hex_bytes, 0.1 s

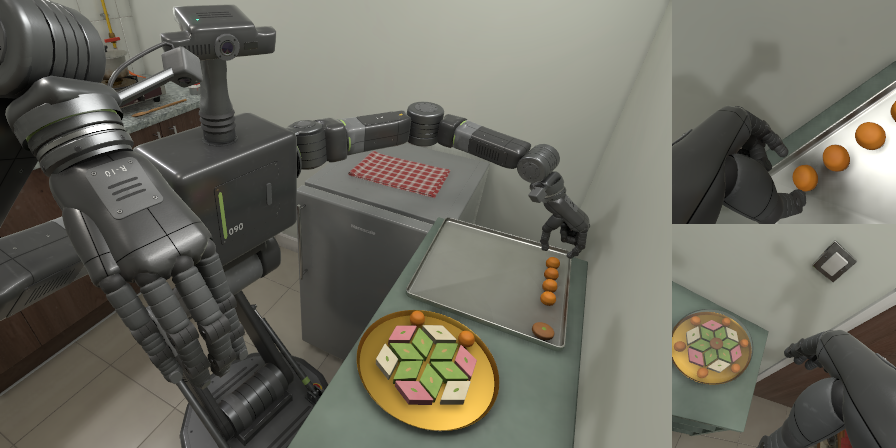R -120 257 236, 0 100 0, 75 0 -66, 96, tips 15 -12 123, 21 106 124, 4 106 125, -13 107 122, -28 104 102. L 548 594 763, 0 100 0, -87 0 50, 24, tips 15 -19 125, 15 -74 125, 6 -43 74, -10 -40 66, -21 -39 59. Base. Camera 655, 1 57 82, 100 -2 0

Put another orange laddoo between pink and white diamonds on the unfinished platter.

800800800800800800000800800800800800800800800800800800800800800800801806877800800800C05800800800800800800800800800800800800800800800800800800
